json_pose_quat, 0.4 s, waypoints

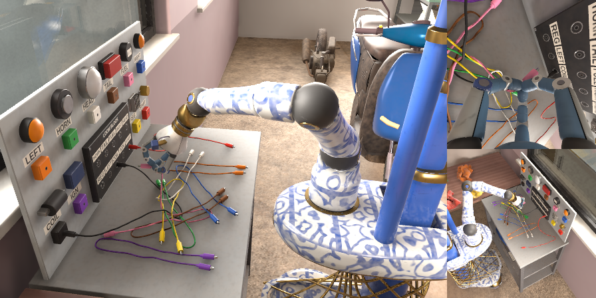R 585 71 124, 57 5 -82, 50 -82 29, 0, tips 0 -7 133, 7 4 130, -6 6 134. Base. Camera 264 972 742, 11 -85 -51, -99 -13 1
{"arm": {"position": [0.585, 0.071, 0.124], "rotation": [0.067, 0.907, 0.297, 0.291], "gripper": 0.000, "thumb": [0.000, -0.007, 0.133], "index": [0.007, 0.004, 0.130], "middle": [-0.006, 0.006, 0.134]}, "base": [0.000, 0.000, 0.000]}

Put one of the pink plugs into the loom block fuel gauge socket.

{"arm": {"position": [0.630, -0.001, 0.143], "rotation": [0.084, 0.916, 0.257, 0.297], "thumb": [0.000, 0.007, 0.122], "index": [-0.005, -0.003, 0.120], "middle": [0.012, -0.006, 0.117]}}
